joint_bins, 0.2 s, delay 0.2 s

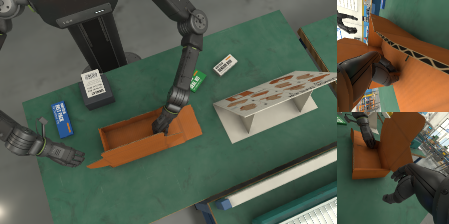R joints 46 54 -49 98 81 -60 -11, 526 -214 949, -7 10 -99, 71 70 2, 49, tips 12 9 105, 17 70 105, 3 70 105, -10 71 102, -23 72 91. L joints 36 36 -56 85 70 -38 -73, 559 114 816, 54 0 -84, 0 100 0, 0, tips 12 -29 104, 17 -38 103, 3 -42 103, -10 -42 102, -23 -42 92. Torso joints 763. Base. Camera 801 36 1927, -28 12 -95, 38 93 0

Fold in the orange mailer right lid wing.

128 122 129 115 129 136 145 155 128 128 128 128 128 128 128 128 128 128 128 128 128 128 128 128 128 128 128 128 128 128 0 128 128 128 128 128 128 128 128 128 128 128 128 128 128 128 128 128 128 128
